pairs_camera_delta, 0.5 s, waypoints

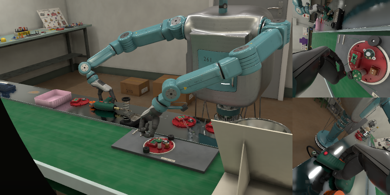R -219 29 1672, 6 93 36, 93 8 -36, 40, tips 16 20 124, 21 74 125, 4 75 125. L -2 160 1169, -20 98 -8, 62 6 -78, 0, tips 18 -41 106, 20 -51 108, 6 -45 64. Base. Camera 624, -6 -93 -36

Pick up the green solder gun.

R: position x=-1 y=-23 z=-9 grip=-15 thumb thumb_x=+1 thumb_y=+21 thumb_z=-5 index index_x=+0 index_y=-16 index_z=-4 middle middle_x=+0 middle_y=-8 middle_z=-2 | L: position x=+0 y=+0 z=+1 thumb thumb_x=+1 thumb_y=-4 thumb_z=-2 index index_x=+0 index_y=+4 index_z=-3 middle middle_x=+0 middle_y=+0 middle_z=+0 | base forward=+0 left=+0 turn_left=+0.0
